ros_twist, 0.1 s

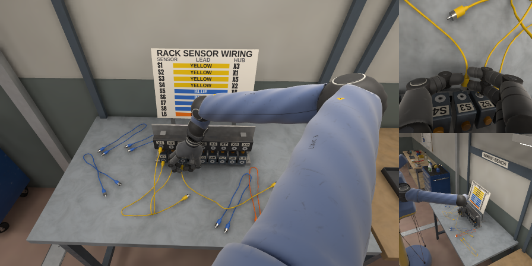R 755 -192 39, -4 29 -96, -4 95 29, 4, tips 0 -14 158, 15 12 160, -15 14 161. Base. Camera 157 -264 853, 72 -1 -70, -2 -100 0

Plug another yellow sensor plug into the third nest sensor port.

twist: {linear: {x: 0.000, y: 0.000, z: 0.000}, angular: {x: 0.00, y: 0.00, z: 0.00}}
gripper: {position: 0.000}
thumb: {thumb_x: 0.000, thumb_y: 0.000, thumb_z: 0.000}
index: {index_x: 0.000, index_y: 0.000, index_z: 0.000}
middle: {middle_x: 0.000, middle_y: 0.000, middle_z: 0.000}
cmd_vel: {linear: {x: 0.000, y: 0.000}, angular: {z: 0.00}}
